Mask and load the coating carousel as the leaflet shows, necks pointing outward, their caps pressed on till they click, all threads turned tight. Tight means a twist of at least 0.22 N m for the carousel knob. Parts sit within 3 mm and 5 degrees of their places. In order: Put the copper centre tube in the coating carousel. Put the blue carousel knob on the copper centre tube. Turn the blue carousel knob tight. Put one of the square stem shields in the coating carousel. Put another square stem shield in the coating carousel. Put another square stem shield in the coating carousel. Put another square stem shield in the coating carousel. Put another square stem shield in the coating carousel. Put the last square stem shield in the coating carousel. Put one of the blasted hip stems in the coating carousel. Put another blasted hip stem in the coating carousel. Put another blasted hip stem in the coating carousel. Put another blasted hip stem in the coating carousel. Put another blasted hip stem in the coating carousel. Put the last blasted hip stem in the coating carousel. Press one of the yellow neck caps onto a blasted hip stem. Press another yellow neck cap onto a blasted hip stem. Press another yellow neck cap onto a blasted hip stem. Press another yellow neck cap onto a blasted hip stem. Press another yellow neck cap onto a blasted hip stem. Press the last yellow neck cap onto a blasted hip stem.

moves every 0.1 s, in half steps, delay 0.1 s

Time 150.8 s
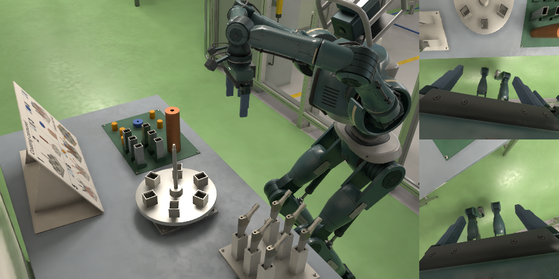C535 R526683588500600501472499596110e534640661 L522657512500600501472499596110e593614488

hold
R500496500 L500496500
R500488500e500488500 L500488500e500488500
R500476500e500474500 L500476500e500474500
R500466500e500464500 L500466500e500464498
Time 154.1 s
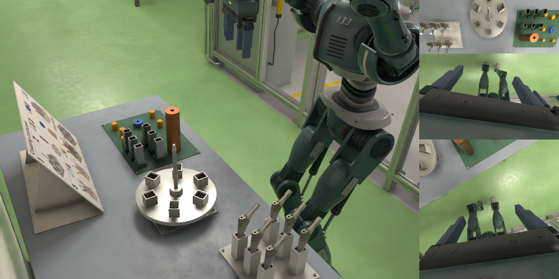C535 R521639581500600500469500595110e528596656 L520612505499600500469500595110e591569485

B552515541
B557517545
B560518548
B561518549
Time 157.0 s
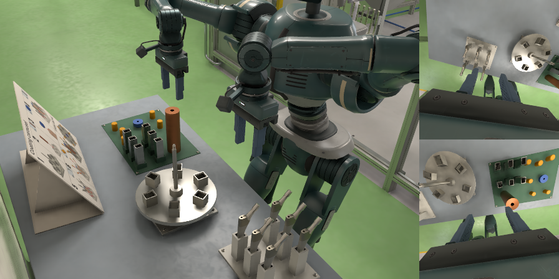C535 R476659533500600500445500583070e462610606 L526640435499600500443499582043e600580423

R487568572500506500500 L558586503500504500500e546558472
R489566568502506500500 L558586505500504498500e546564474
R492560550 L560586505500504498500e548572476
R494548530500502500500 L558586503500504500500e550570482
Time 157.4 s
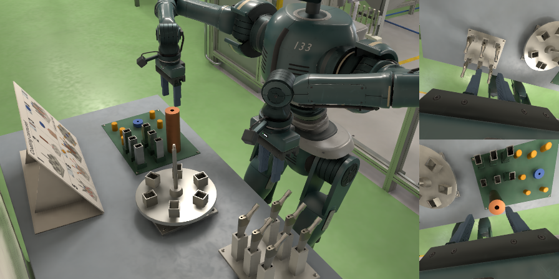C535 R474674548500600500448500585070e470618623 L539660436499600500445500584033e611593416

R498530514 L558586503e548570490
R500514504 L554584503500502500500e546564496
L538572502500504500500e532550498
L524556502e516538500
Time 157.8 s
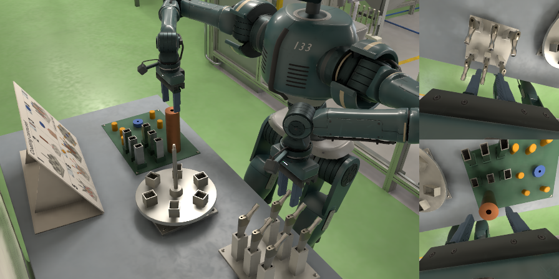C535 R473681553500600500449500586070e473621627 L552678437499600500447499585033e622608414

L510534500e510524498
L502514500
L500504500
hold
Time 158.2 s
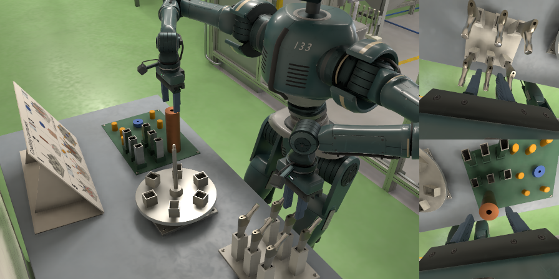C535 R473681552500600500449500586070e473620627 L555687437499600500448499586033e624614413

hold
R500500500
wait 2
R502518500
R504538500
R504550500
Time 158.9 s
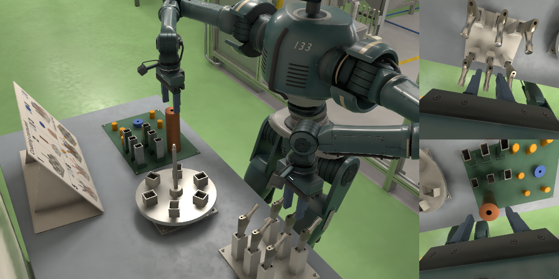C535 R473683552500600500449500586070e473621627 L555687437499600500448499586033e624614413

R500554500
R500550500
R500538500
R500520500
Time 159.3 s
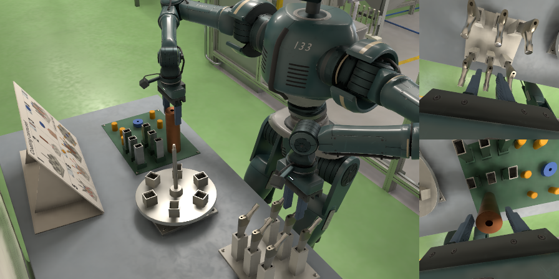C535 R474694552500600500449500586070e472623626 L555687437499600500448499586033e624614413

R500506500
hold
R500500500500500500460
R500500500500500500460
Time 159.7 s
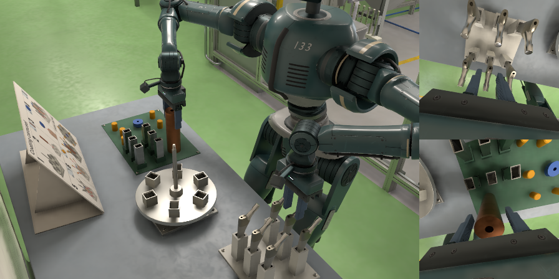C535 R474697552500600500449500586070e471624625 L555687437499600500448499586033e624614413

R500500500500500500460
R500498500500500500460
R500498500500500500460
R500498500500500500490
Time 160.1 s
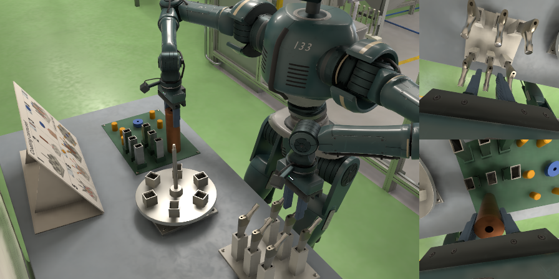C535 R474697552500600500449500586047e471624625 L555687437499600500448499586033e624614413

R500498500500500500490
R500498500500500500490
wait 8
R500478500
R500458498
R502434488
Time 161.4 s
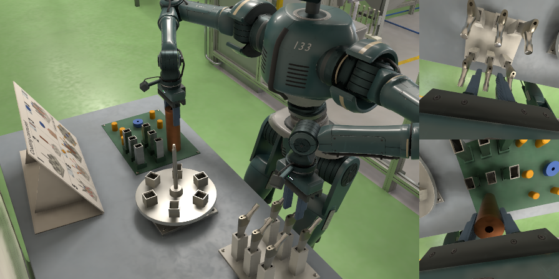C535 R474694553501600500449500586047e472624625 L555687437499600500448500586033e624614413

R504414478
R504406460e478466466
R505408444
R507416432
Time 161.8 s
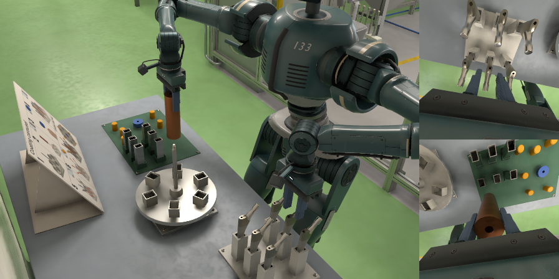C535 R475677546501600501449500586047e469619622 L555687437499600500448500586033e624614413

R509424424
R509428418
R509432416
R509436414e485454408
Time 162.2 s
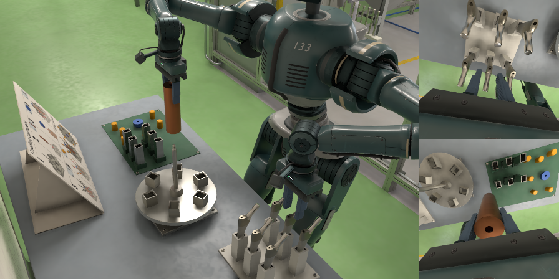C535 R476661529500600501449499586047e462611605 L555687437499600500448500586033e624614413

R509436414e493452410
R509436414
R509436414
R507436412
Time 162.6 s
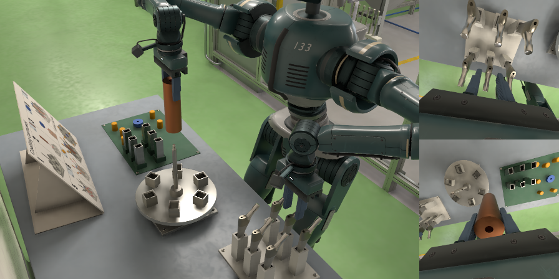C535 R478648510500600501449499586047e459601585 L555687437499600500448500586033e624614413

R509438412
R509442412
R509454414
R507486434
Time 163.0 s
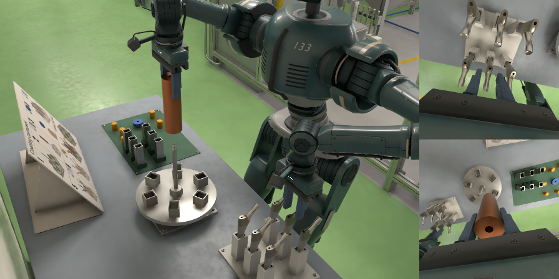C535 R479636491500600501449499586047e463595565 L555687437499600500448500586033e624614413

R504516460e510500466
R500520484
R500508496
R500500500
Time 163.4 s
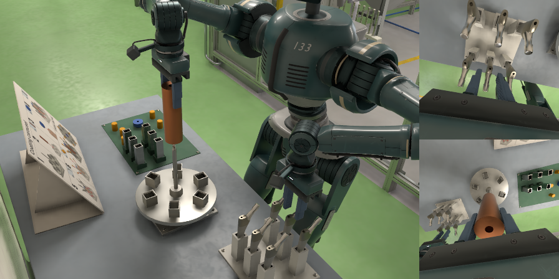C535 R480638483500600501449499586047e466594555 L555687437499600500448500586033e624614413

hold
R500496502
hold
hold
hold
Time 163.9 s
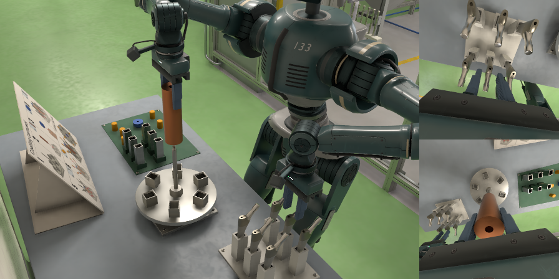C535 R480638483500600501449499586047e466594555 L555687437499600500448499586033e624614413

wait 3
R502496502
hold
hold
R500496500
R500498500
R500512500
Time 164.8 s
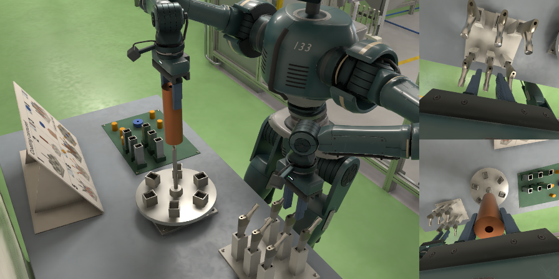C535 R480639483500600501449499586047e465594556 L555687437499600500448499586033e624614413

R500532500
R500556502
R502572502
R500582500
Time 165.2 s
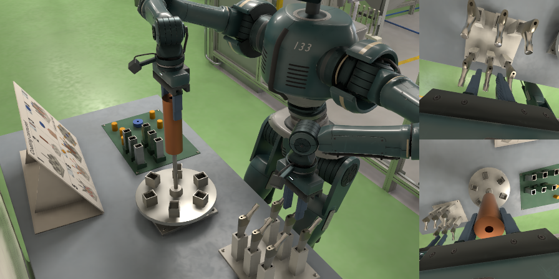C535 R480649483500600500449499586047e464598556 L555687437499600500448499586033e624614413

R500586500
R500586502e492536496
R500582502e494532496
R500564500
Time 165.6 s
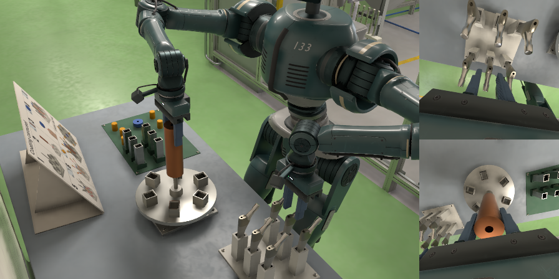C535 R480669483500600500449499586047e461607556 L555687437499600500448499586033e624614413

R502548500
R502524500
R502508500
R500498500
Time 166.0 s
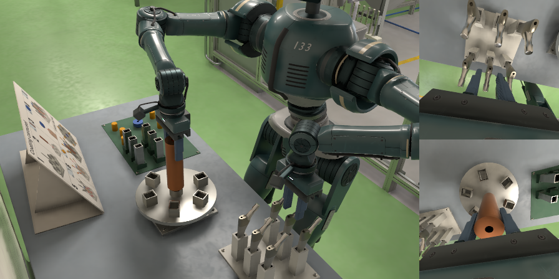C535 R480678483500600501449500586047e461613555 L555687437499600500448499586033e624614413

hold
hold
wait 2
R500502500
R500508500
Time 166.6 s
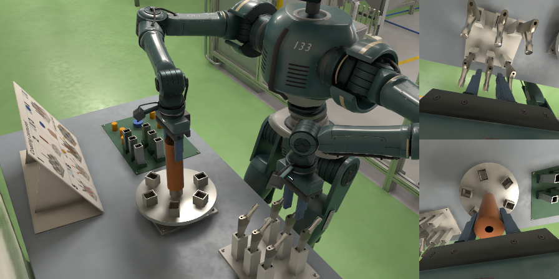C535 R480679483500600500449500586047e461613555 L555687437499600500448499586033e624614413

R502512500
R502512500
R500514500
R500516500
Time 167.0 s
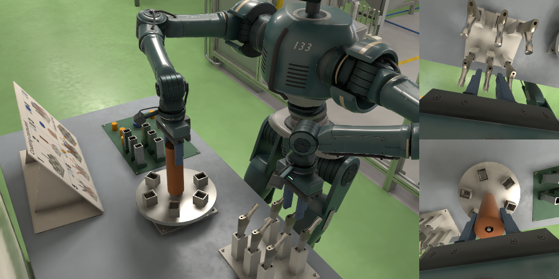C535 R480683483500600500449500586047e461615554 L555687437499600500448499586033e624614413

R500514500
R500508500
hold
R500500502
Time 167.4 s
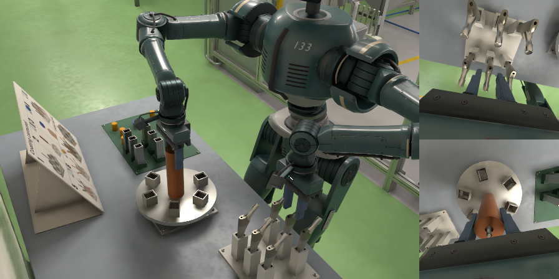C535 R480686483500600501449500586047e461616554 L555687437499600500448499586033e624614413

hold
hold
R500504500500500500517
hold
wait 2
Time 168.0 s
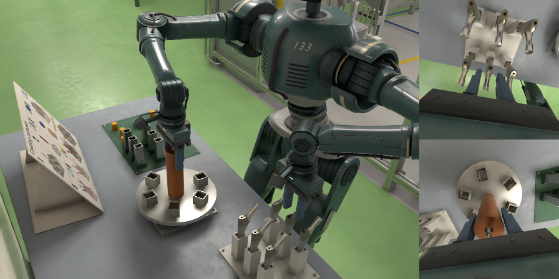C535 R480686483500600500449500586057e461617554 L555687437499600500448499586033e624614413

hold
hold
R500490500
R500470500
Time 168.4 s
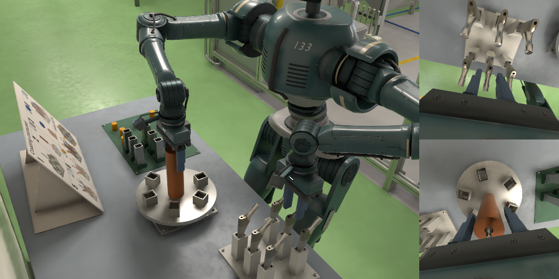C535 R480686483500600500449500586064e461617554 L555687437499600500448499586033e624614413

R500444500
R502420500
R496416516500502500490
R484432544502504500500
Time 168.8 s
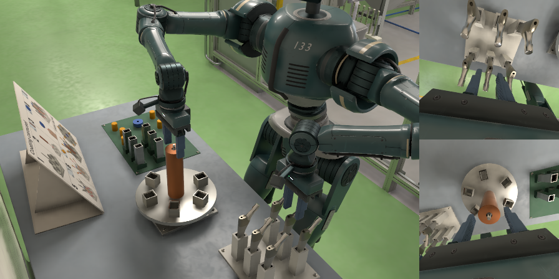C535 R480672483500600500449500586064e461611555 L555687437499600500448499586033e624614413

R471466568502504500500e487478572
R465502584500506500500e485496586
R463528590500506500500e487512592
R463536590500506500500
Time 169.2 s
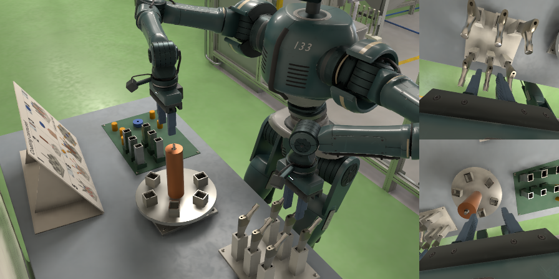C535 R474667499500600500453500588054e458607569 L555687437499600500448499586033e624614413

R463538590500506500500
R465538588502506500500
R463540590502506500500
R463540590500506500500
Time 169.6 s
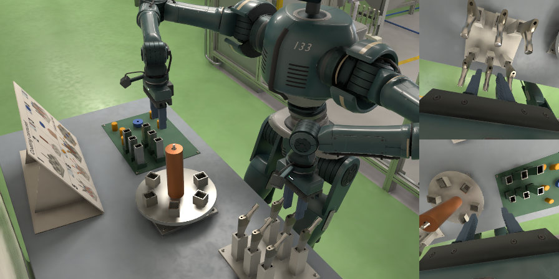C535 R466676519500600500456499590054e458612590 L555687437499600500448499586033e624614413

R463538590500506500500
R463538588502506500500
R465538588502506500500
R465538590500506500500
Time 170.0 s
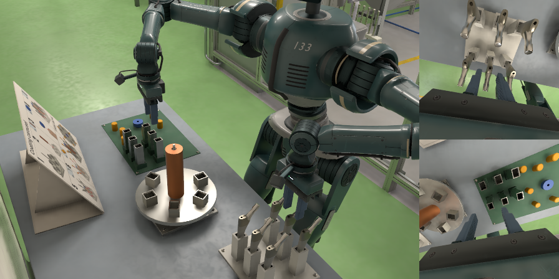C535 R458684538500600500460500592054e463618610 L555687437499600500448499586033e624614413

R463538590500506500500
R463538590502506500500
R463538590502506500500
R465538588500506500500
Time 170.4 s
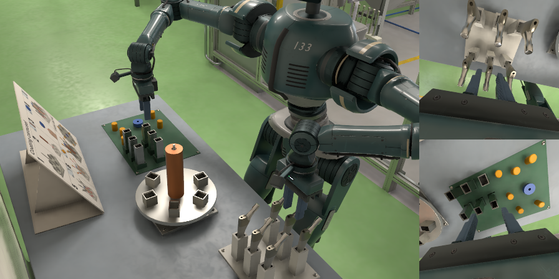C535 R450693558500600501465500594054e472622626 L555687437499600500448499586033e624614413

R463540590500506500500
R463540590500506502500
R465544584500506502500
R469552578500506500500
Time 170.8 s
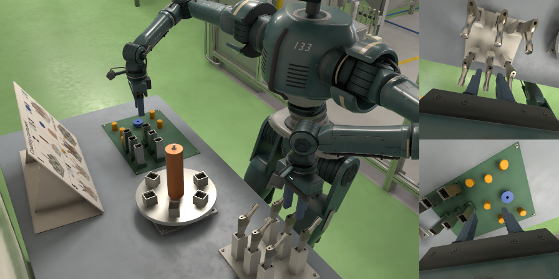C535 R442701578500600500469500595054e481624636 L555687437499600500448499586033e624614413

R475556560500506500500
R486556536
R494544516502502502500
R498522504
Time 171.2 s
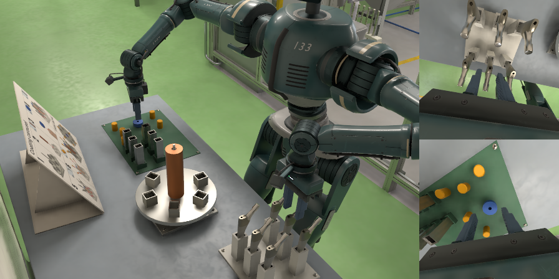C535 R438713589500600500472500596054e484625638 L555687437499600500448499586033e624614413

R498508500
hold
hold
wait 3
R502516500
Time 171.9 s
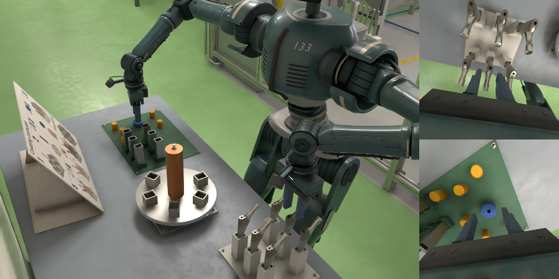C535 R438715589500600501472499596054e483625637 L555687437499600500448499586033e624614413

R502534500
R502538500
R500532500
R500520500
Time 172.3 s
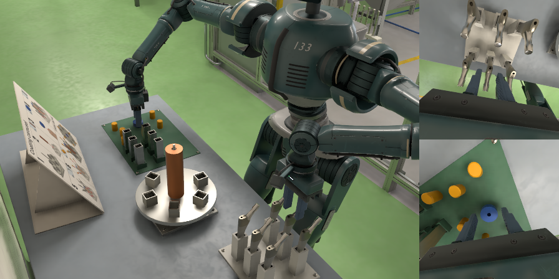C535 R438721589500600501472499596054e481626635 L555687437499600500448499586033e624614413

hold
R500500500
R500498500498502500460
R500498500498502498460
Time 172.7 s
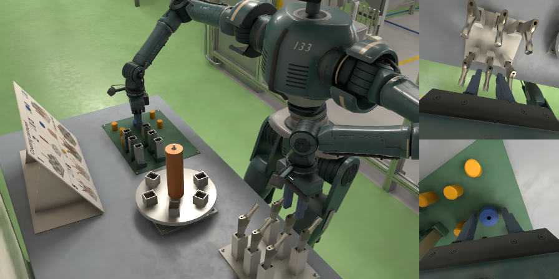C535 R438724589500600501472499596054e480626635 L555687437499600500448499586033e624614413

R500500500500500500460
R498500500502498500460
R500500500500500500490
R500500500500500500490
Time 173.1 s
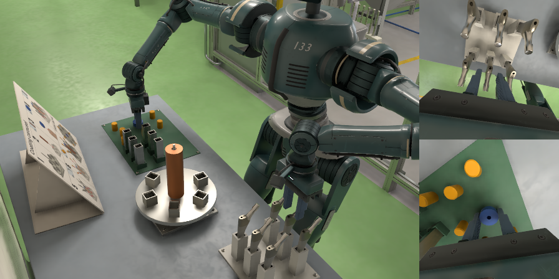C535 R438723589500600501473500596037e480626635 L555687437499600500448499586033e624614413

R500500500500500500490
hold
hold
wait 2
R500482500500498500500
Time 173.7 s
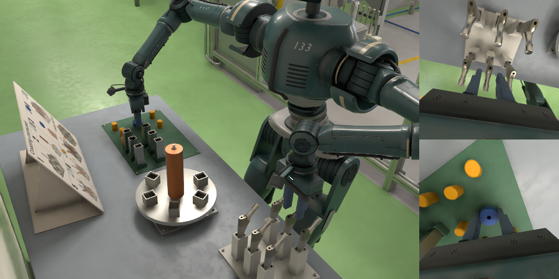C535 R438723589500600500473500596036e480626635 L555687437499600500448499586033e624614413

R502462498500494500500
R506440488500488500500
R510426476500482500500
R518422456500478500500
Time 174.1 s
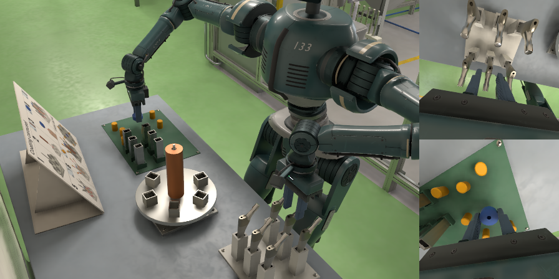C535 R439714587500600500466500594036e482625637 L555687437499600500448499586033e624614413

R525426438500476498500
R531438424502476498500
R533446414500476498500
R535456412500476500500
